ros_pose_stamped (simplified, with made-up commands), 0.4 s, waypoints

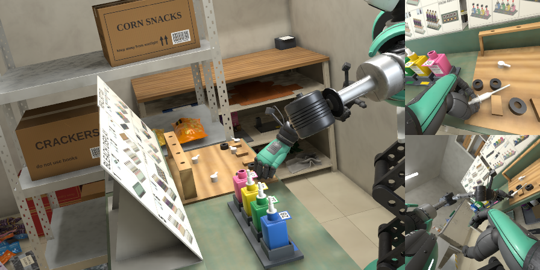R 197 -5 183, -59 80 -1, 80 59 -1, 51, tips 15 14 124, 24 80 126, 6 80 125, -10 40 66, -21 39 60. L 480 157 27, 35 -20 -92, -50 -86 0, 3, tips 15 -33 124, 16 -57 125, 6 -44 74, -10 -40 66, -21 -39 59. Base. Camera 68 1492 707, 38 -86 -34, -92 -34 -17
right_pose: {position: {x: 0.1972, y: -0.0055, z: 0.1833}, orientation: {x: -0.323, y: -0.634, z: -0.315, w: 0.628}}
right_gripper: {position: 0.0511}
right_thumb: {thumb_x: 0.0151, thumb_y: 0.0138, thumb_z: 0.1245}
right_index: {index_x: 0.0237, index_y: 0.0798, index_z: 0.1256}
right_middle: {middle_x: 0.0064, middle_y: 0.0800, middle_z: 0.1254}
right_ring: {ring_x: -0.0097, ring_y: 0.0399, ring_z: 0.0661}
right_little: {little_x: -0.0215, little_y: 0.0389, little_z: 0.0596}
left_pose: {position: {x: 0.4799, y: 0.1567, z: 0.0269}, orientation: {x: 0.945, y: -0.255, z: 0.197, w: 0.054}}
left_gripper: {position: 0.0025}
left_thumb: {thumb_x: 0.0153, thumb_y: -0.0328, thumb_z: 0.1243}
left_index: {index_x: 0.0161, index_y: -0.0569, index_z: 0.1253}
left_middle: {middle_x: 0.0063, middle_y: -0.0437, middle_z: 0.0738}
left_ring: {ring_x: -0.0098, ring_y: -0.0402, ring_z: 0.0657}
left_little: {little_x: -0.0215, little_y: -0.0394, little_z: 0.0593}
base: {forward: 0.0000, left: 0.0000, turn_left: 0.000}

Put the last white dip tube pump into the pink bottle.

right_pose: {position: {x: 0.1974, y: -0.0055, z: 0.1833}, orientation: {x: -0.323, y: -0.634, z: -0.315, w: 0.628}}
right_gripper: {position: 0.0510}
right_thumb: {thumb_x: 0.0154, thumb_y: 0.0134, thumb_z: 0.1245}
right_index: {index_x: 0.0237, index_y: 0.0800, index_z: 0.1256}
right_middle: {middle_x: 0.0059, middle_y: 0.0794, middle_z: 0.1254}
right_ring: {ring_x: -0.0097, ring_y: 0.0400, ring_z: 0.0661}
right_little: {little_x: -0.0214, little_y: 0.0392, little_z: 0.0598}
left_pose: {position: {x: 0.4801, y: 0.1568, z: 0.0314}, orientation: {x: 0.945, y: -0.255, z: 0.197, w: 0.054}}
left_gripper: {position: 0.0000}
left_thumb: {thumb_x: 0.0163, thumb_y: -0.0498, thumb_z: 0.1183}
left_index: {index_x: 0.0187, index_y: -0.0415, index_z: 0.1191}
left_middle: {middle_x: 0.0063, middle_y: -0.0438, middle_z: 0.0692}
left_ring: {ring_x: -0.0098, ring_y: -0.0402, ring_z: 0.0614}
left_little: {little_x: -0.0205, little_y: -0.0394, little_z: 0.0563}
